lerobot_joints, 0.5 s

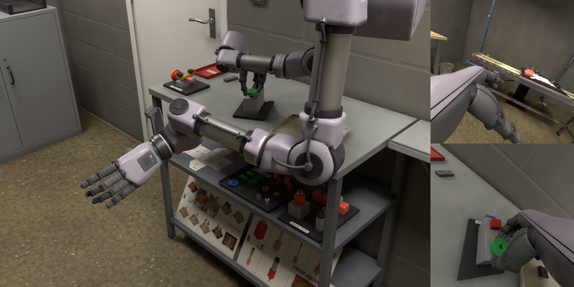R joints 17 0 71 -35 -101 107, 455 -376 100, -1 0 -100, -35 -94 0, 39, tips 16 19 124, 23 73 125, 5 73 126, -12 43 56, -28 40 51. L joints -6 9 107 126 66 -47, 492 392 177, 82 27 -51, 24 -96 -12, 96, tips 15 12 123, 26 -105 124, 5 -106 125, -16 -106 122, -40 -102 103. Torso joints 647. Base. Camera -154 1020 734, 42 -76 -49, -89 -46 -4
{"right_j1.pos": 16.9, "right_j2.pos": -0.1, "right_j3.pos": 71.2, "right_j4.pos": -35.1, "right_j5.pos": -100.9, "right_j6.pos": 107.2, "right_grip.pos": 41, "right_thumb_x.pos": 15.7, "right_thumb_y.pos": 18.9, "right_thumb_z.pos": 124.3, "right_index_x.pos": 22.9, "right_index_y.pos": 73.5, "right_index_z.pos": 125.2, "right_middle_x.pos": 5.0, "right_middle_y.pos": 73.2, "right_middle_z.pos": 125.6, "right_ring_x.pos": -11.8, "right_ring_y.pos": 43.1, "right_ring_z.pos": 55.8, "right_little_x.pos": -27.7, "right_little_y.pos": 40.1, "right_little_z.pos": 50.9, "left_j1.pos": -6.4, "left_j2.pos": 9.0, "left_j3.pos": 107.2, "left_j4.pos": 126.1, "left_j5.pos": 66.4, "left_j6.pos": -47.3, "left_grip.pos": 100, "left_thumb_x.pos": 15.0, "left_thumb_y.pos": 12.0, "left_thumb_z.pos": 123.1, "left_index_x.pos": 25.9, "left_index_y.pos": -105.4, "left_index_z.pos": 124.4, "left_middle_x.pos": 5.0, "left_middle_y.pos": -106.2, "left_middle_z.pos": 125.3, "left_ring_x.pos": -16.1, "left_ring_y.pos": -106.4, "left_ring_z.pos": 121.7, "left_little_x.pos": -39.7, "left_little_y.pos": -102.0, "left_little_z.pos": 103.2, "t1.pos": 647.2, "forward.pos": 0.0, "left.pos": 0.0, "turn_left.pos": 0.0}

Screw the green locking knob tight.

{"right_j1.pos": -0.9, "right_j2.pos": 5.1, "right_j3.pos": 94.4, "right_j4.pos": -23.2, "right_j5.pos": -69.6, "right_j6.pos": 52.3, "right_grip.pos": 51, "right_thumb_x.pos": 14.8, "right_thumb_y.pos": 15.1, "right_thumb_z.pos": 124.3, "right_index_x.pos": 22.8, "right_index_y.pos": 78.2, "right_index_z.pos": 125.2, "right_middle_x.pos": 5.0, "right_middle_y.pos": 79.0, "right_middle_z.pos": 125.6, "right_ring_x.pos": -11.5, "right_ring_y.pos": 39.8, "right_ring_z.pos": 65.2, "right_little_x.pos": -27.0, "right_little_y.pos": 37.8, "right_little_z.pos": 57.8, "left_j1.pos": -6.3, "left_j2.pos": 9.0, "left_j3.pos": 107.1, "left_j4.pos": 126.1, "left_j5.pos": 66.4, "left_j6.pos": -47.3, "left_grip.pos": 100, "left_thumb_x.pos": 15.0, "left_thumb_y.pos": 11.9, "left_thumb_z.pos": 123.1, "left_index_x.pos": 25.9, "left_index_y.pos": -105.4, "left_index_z.pos": 124.4, "left_middle_x.pos": 5.0, "left_middle_y.pos": -106.2, "left_middle_z.pos": 125.3, "left_ring_x.pos": -16.1, "left_ring_y.pos": -106.4, "left_ring_z.pos": 121.6, "left_little_x.pos": -39.7, "left_little_y.pos": -102.0, "left_little_z.pos": 103.2, "t1.pos": 647.2, "forward.pos": 0.2, "left.pos": 0.0, "turn_left.pos": 0.0}
